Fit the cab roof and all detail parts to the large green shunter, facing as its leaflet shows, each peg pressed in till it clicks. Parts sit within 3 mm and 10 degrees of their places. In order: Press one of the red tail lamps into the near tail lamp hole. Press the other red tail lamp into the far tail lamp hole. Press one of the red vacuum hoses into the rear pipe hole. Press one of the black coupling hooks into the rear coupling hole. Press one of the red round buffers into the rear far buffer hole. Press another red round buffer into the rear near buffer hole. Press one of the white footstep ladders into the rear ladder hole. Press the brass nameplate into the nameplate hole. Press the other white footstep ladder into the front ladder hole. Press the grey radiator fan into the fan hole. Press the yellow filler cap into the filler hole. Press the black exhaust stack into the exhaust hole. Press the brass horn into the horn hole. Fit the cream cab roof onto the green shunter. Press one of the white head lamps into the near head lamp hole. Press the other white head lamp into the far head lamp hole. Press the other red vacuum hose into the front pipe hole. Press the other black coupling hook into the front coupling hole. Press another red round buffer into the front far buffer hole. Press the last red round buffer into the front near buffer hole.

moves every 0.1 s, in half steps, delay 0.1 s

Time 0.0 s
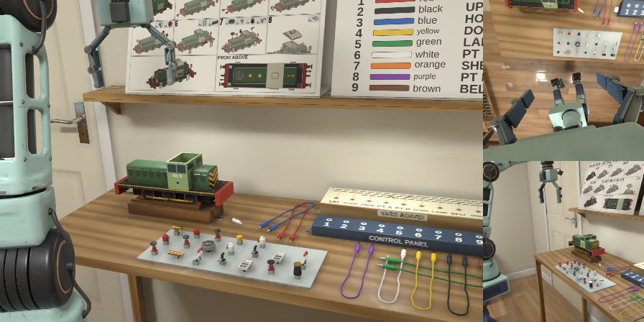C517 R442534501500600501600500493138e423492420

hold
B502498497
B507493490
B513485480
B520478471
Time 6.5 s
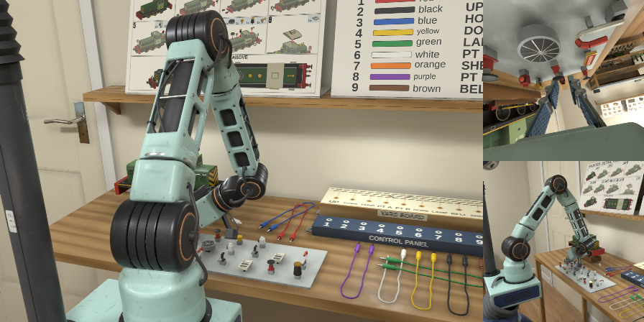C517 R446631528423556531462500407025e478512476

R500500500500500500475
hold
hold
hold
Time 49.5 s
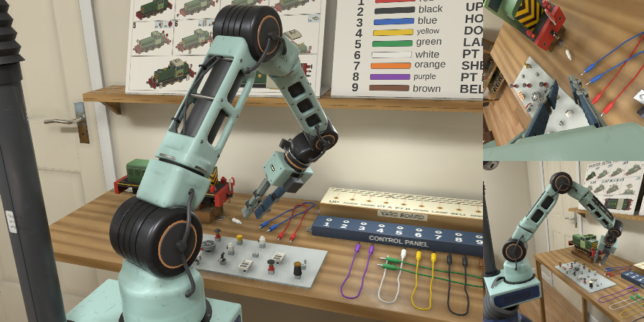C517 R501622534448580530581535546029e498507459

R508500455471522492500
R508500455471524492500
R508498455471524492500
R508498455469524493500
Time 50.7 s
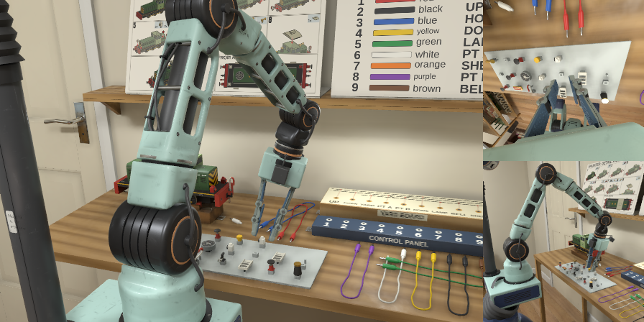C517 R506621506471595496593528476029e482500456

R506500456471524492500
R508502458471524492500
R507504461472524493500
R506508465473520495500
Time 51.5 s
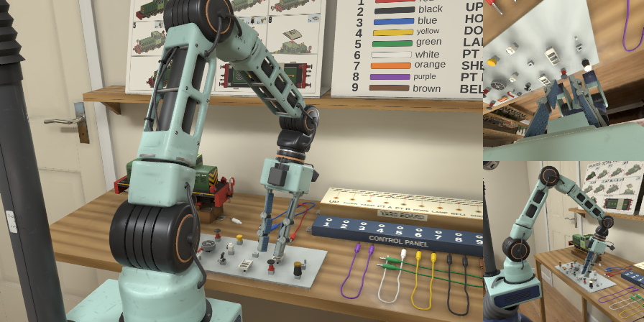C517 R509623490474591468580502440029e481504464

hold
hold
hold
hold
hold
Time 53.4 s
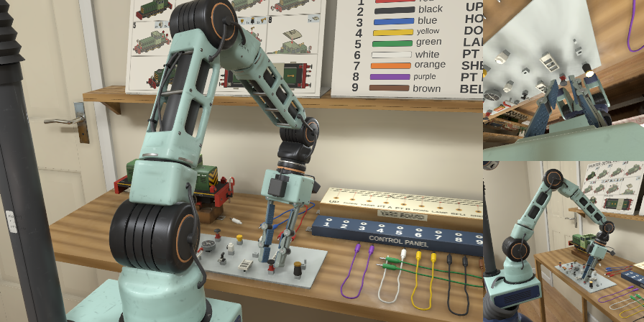C517 R509629490474591467579500439027e482506467

hold
hold
hold
hold
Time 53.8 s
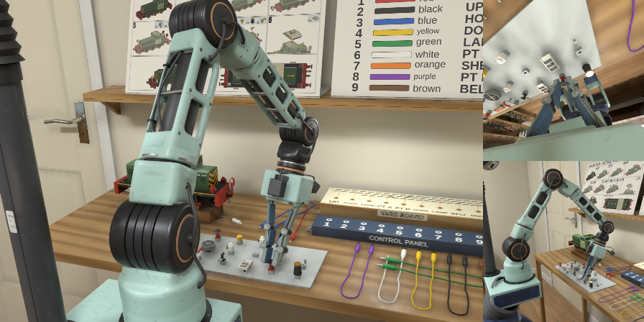C517 R509629490474591467579500439015e482506467

R500494500
R500490500
R500482500
R500478500
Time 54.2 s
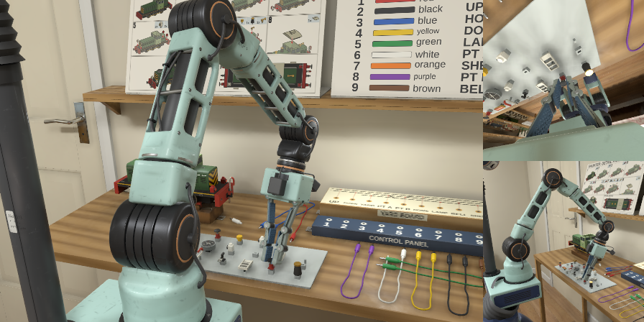C517 R509628490474591467579500439015e482505466

R500484500
hold
hold
hold
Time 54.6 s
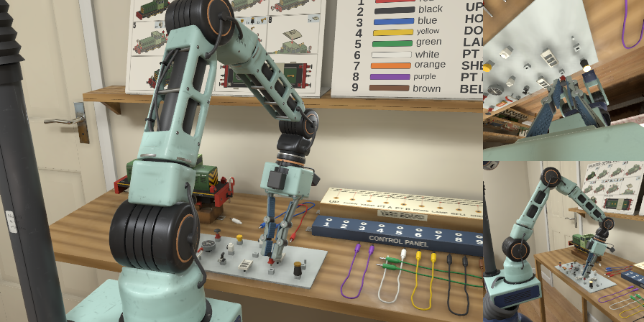C517 R509625490474591467579500439015e481504464

R500492508506494503500
R498482518514488506500
R497480530522484510500
R496484537528480513500
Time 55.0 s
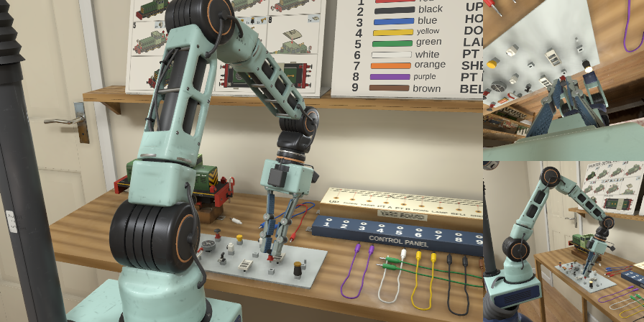C517 R509623492474592470582505443015e481503463

R497488544529478514500
R498490548529478514500
R498492551529478514500e510502499
R495496551531480513500
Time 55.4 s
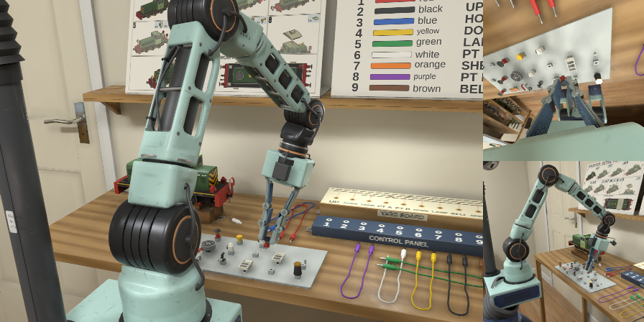C517 R508620501468594485588523459015e484502459

R493498552529480511500
R496498552529478511500
R498500554531478513500
R496500552529480514500
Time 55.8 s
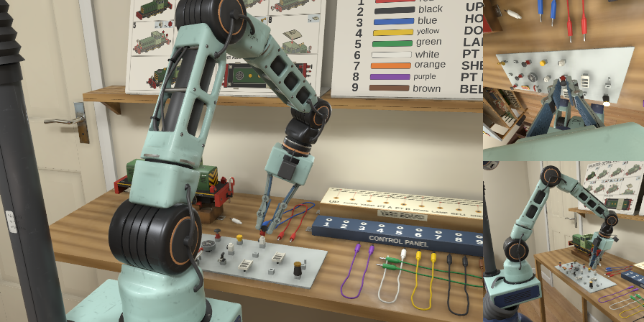C517 R507619512461592499590538481015e487503460

R496500552529480514500
R496502552531478513500
R496502552531478513500
R496502555531480513500
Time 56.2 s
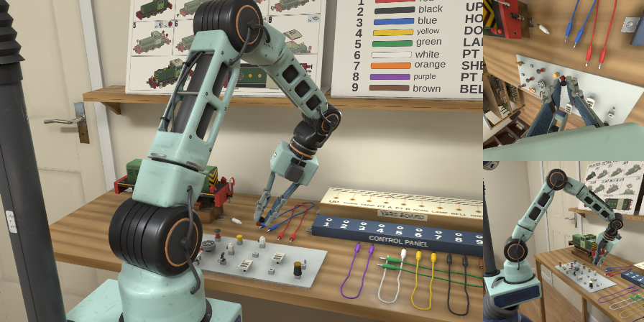C517 R506619523451586512587549506015e494507462

R498502554531480513500
R498504554531480513500
R496504552531478513500
R495502554531478513500
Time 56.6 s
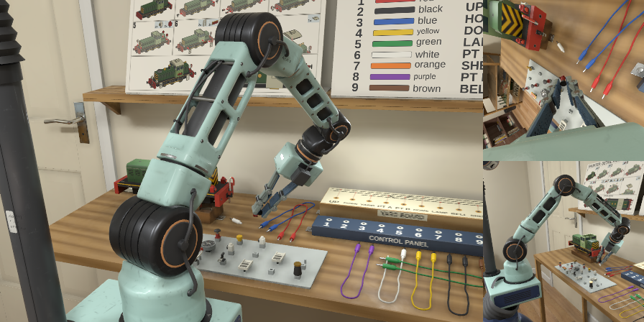C517 R506619535441578521579552531015e503514465

R498502554531480513500
R498504554529480511500
R495504554531480513500
R493502552531480513500
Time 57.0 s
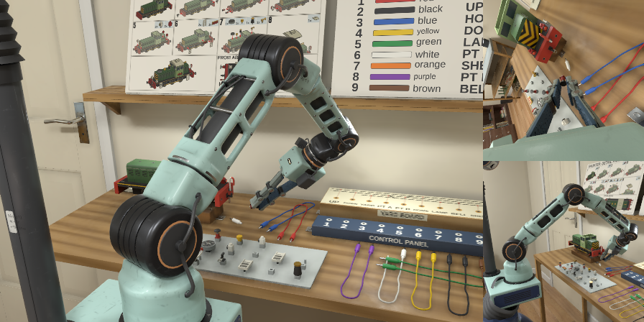C517 R505620548429565526566549558015e514528471

R493502552531480513500
R492502553531480513500
R488502552528480513500
R482502549528480513500
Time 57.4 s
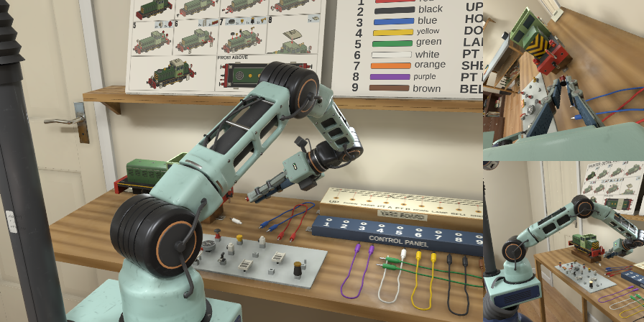C517 R503620560419552527550539577015e520543477

R477502543526484511500
R477502534522488510500
R479500525514492506500
R484500518510494505500
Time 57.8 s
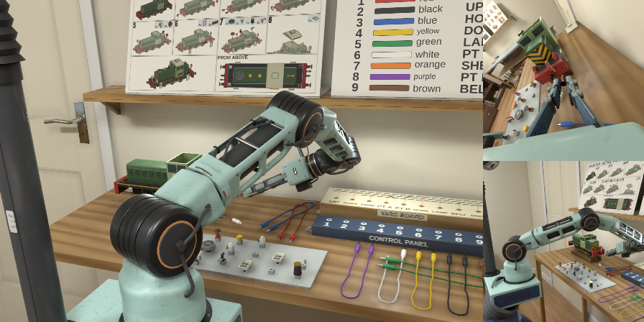C517 R499621567412542525538529588015e521553482

hold
R497500503
hold
hold
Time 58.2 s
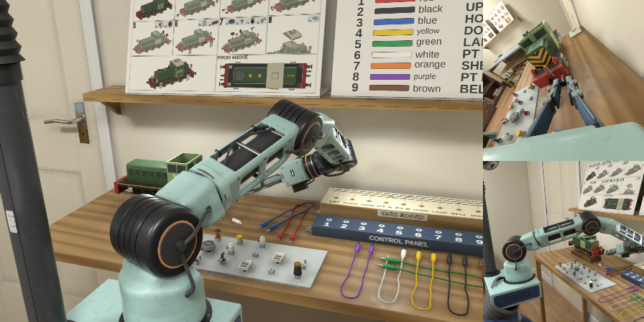C517 R497621570411539524535526590015e521557483

R497498500
R493498501500500497500
R491498502
R491500502499500499500
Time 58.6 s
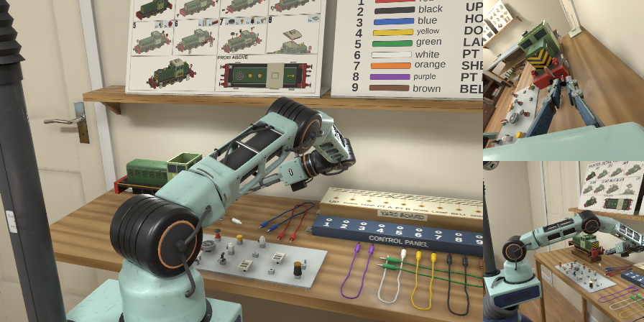C517 R496620570411540524536525590015e521556483

R487500504
R484500506
R488500505
hold
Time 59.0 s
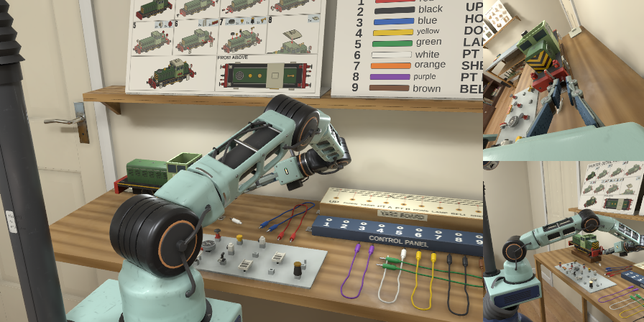C517 R493620571412540524536526590015e519555484

hold
R490500504
R483500508
R477500510
R474500510
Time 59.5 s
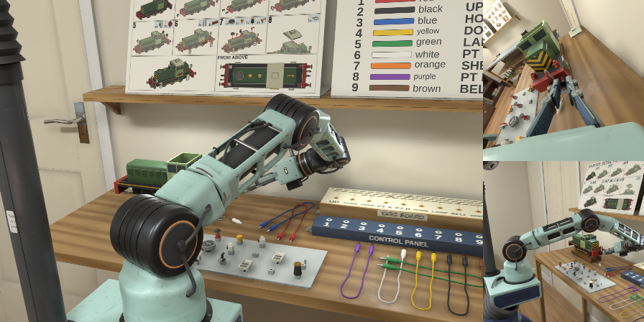C517 R493620571412541524536526590015e519554484

hold
hold
R488500505
R499500501
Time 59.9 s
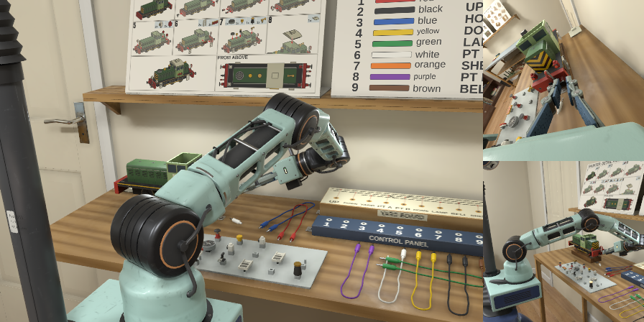C517 R493620571412541524536526590015e519554484

R501500501
R503500500
hold
hold
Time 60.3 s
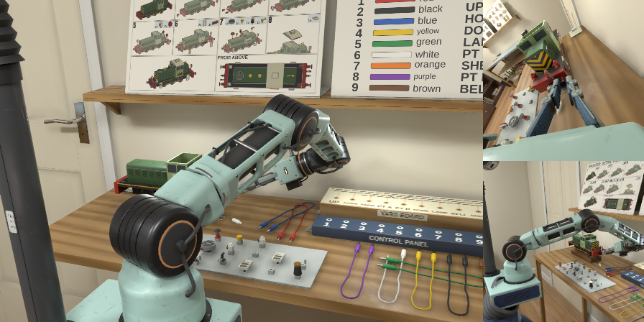C517 R493620571412540523536526590015e519555484

hold
R503500500500500500510
hold
hold
hold
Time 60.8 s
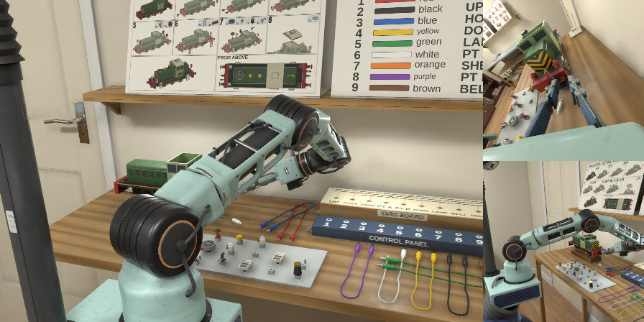C517 R493620571412540524536526590025e519555484

R501500499
R512500495
R523500490e503502497
R522500485493506498500
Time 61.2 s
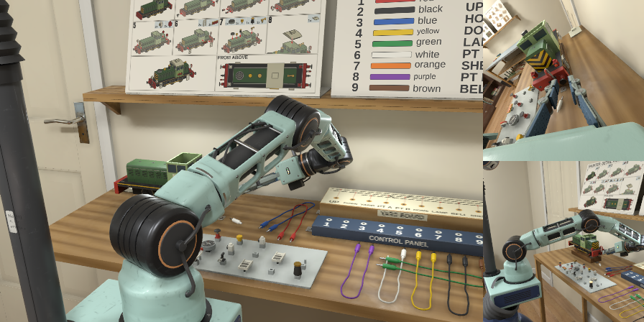C517 R495620570412540524536526590025e520555483

R512502484485512495500
R505500482478516490500
R501500477472518487504
R496498474472520487500
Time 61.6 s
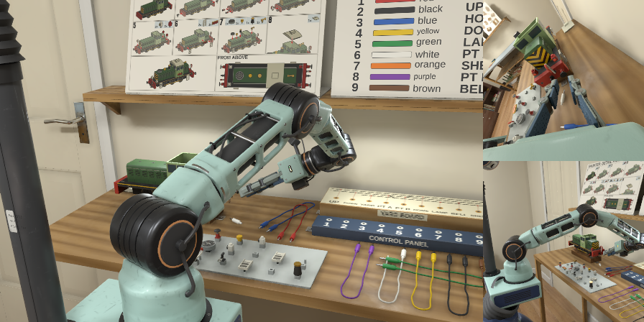C517 R498620566416547527546535582025e519548481

R490498474472522487500
R487498474469522487500
R486498475469520487500
R487500474471520486500
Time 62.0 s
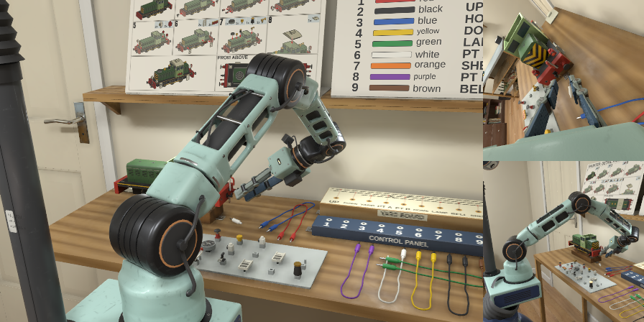C517 R495620560427562528563547561029e510530476

R484498474471520486500
R484498474469520487500
R486500475469522487500
R486500475469522487500
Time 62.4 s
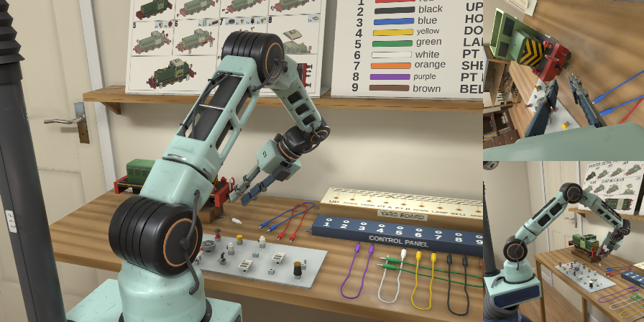C517 R492620555436573525575551542029e503521474

R484498474471520486500
R486498475471520486500
R486498475471522489500
R486500475471522489500
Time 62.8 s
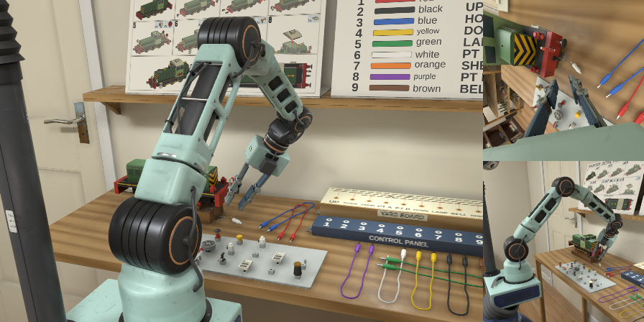C517 R489620550447583517585550517029e493514473

R486500475469520487500
R486500475469520487500
R485498478472522487500
R486500475472522487500
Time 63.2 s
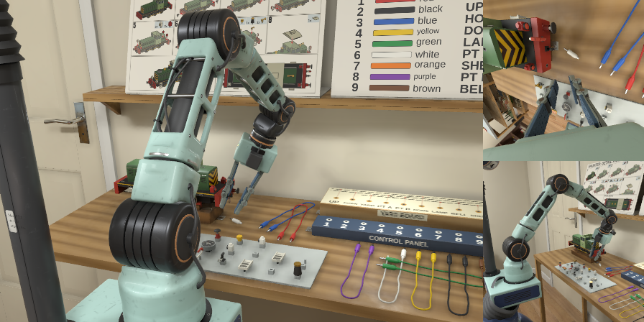C517 R485619544458591505590542489029e482510473

R484500477469522487500
R484500477469522487500
R484500477472522487500
R486502475472522487500
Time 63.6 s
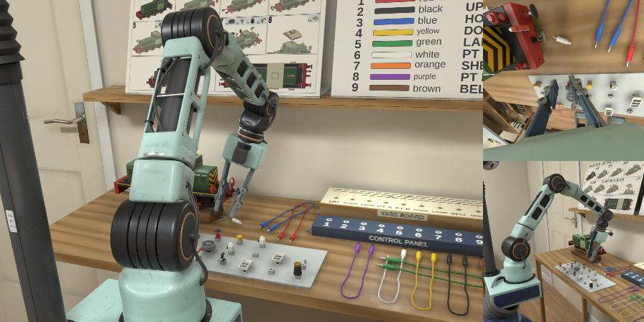C517 R482619539466594493590531469029e477510475

R485504478469520487500
R487508480469520487500
R487510480472520487500
R489512483475520490500
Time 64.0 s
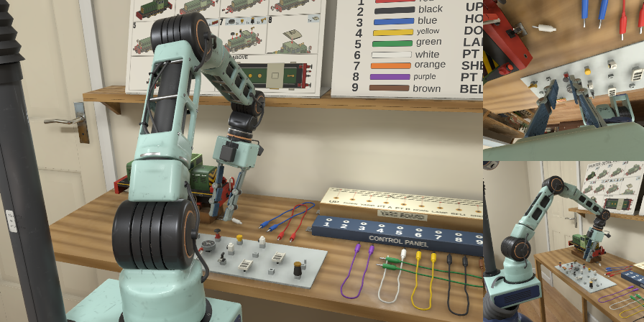C517 R479621534473593476584511448029e470513480

R491516490480516493500
R496516493486510494500
R497510494490506495500
hold
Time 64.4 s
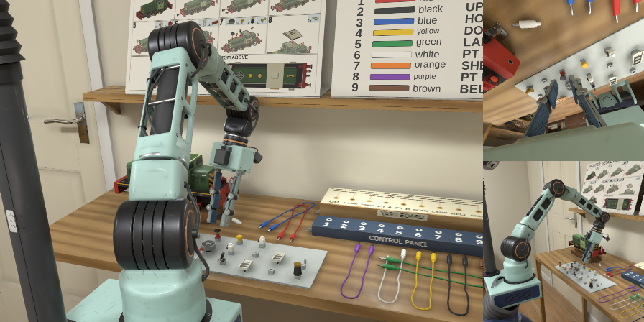C517 R478623532474591468580501440029e468517483

R500502500
R500500500500500500500
hold
R500502500
R499512499
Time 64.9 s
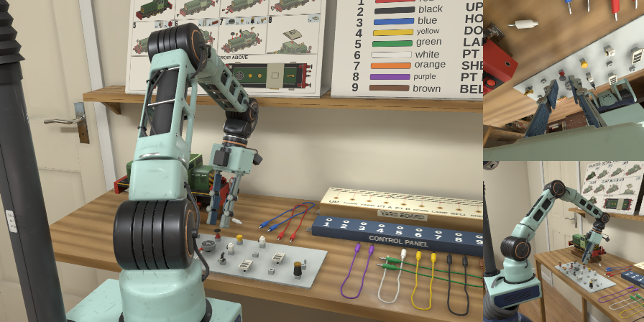C517 R478624532475591467579500439029e468518484

R497524497
R499524499
R500516500
R500508500
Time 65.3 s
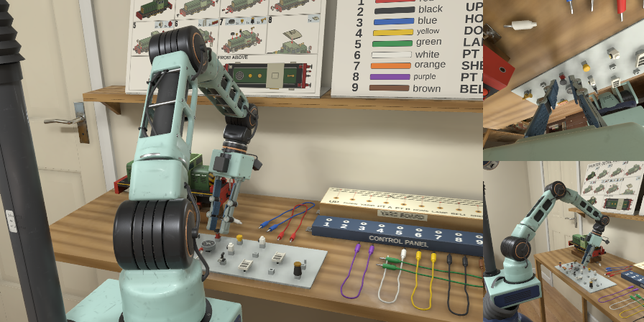C517 R477628532475591467579500439029e468519485

hold
hold
R500500500500500500471
hold
hold
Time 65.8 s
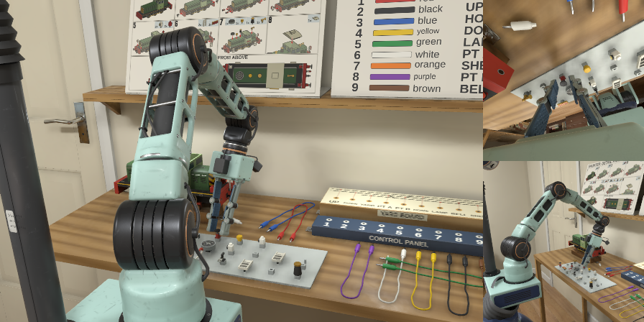C517 R477629532474591467579500439029e468519486

hold
hold
hold
R500498500
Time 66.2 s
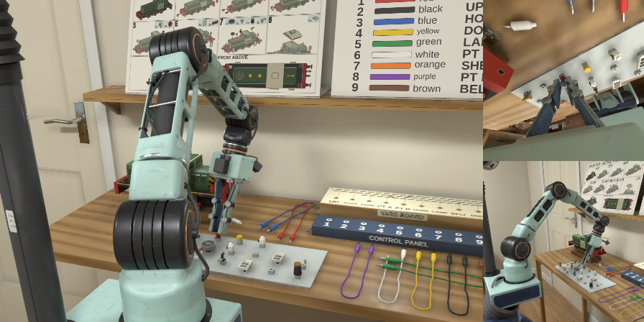C517 R477629532474591467579500439015e468519486

R500494500
R500490500
R500482500
R500478500
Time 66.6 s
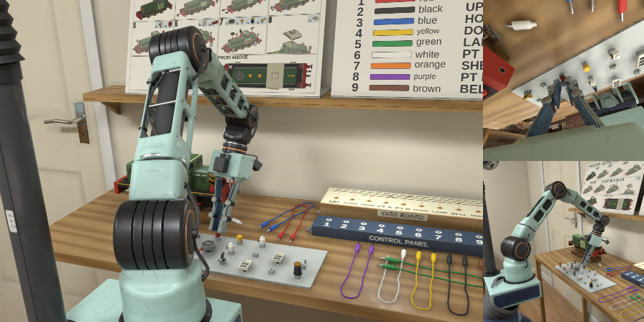C517 R477628532474591467579500439015e468519485

R500484500
hold
hold
hold
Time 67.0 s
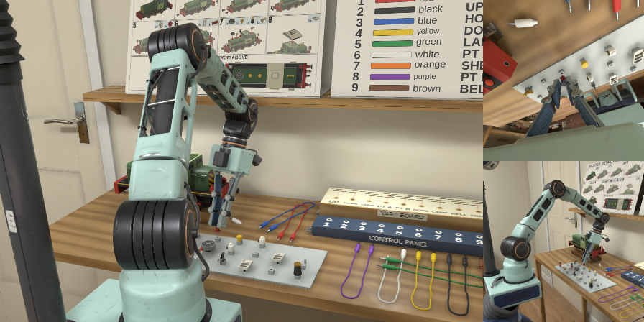C517 R477625532475591467579500439015e468518484

R501492501507496505500
R503484506515488508500
R507482507522484510500
R507486510526480511500
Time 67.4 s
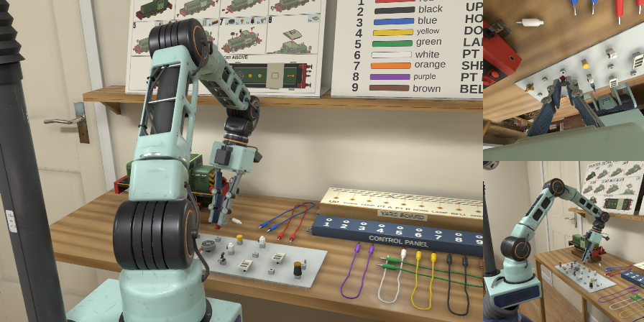C517 R478622532473592472583507444015e469515482

R509490513531478513500e513476469
R509492513531478513500
R509496513528480513500
R511498515528478513500
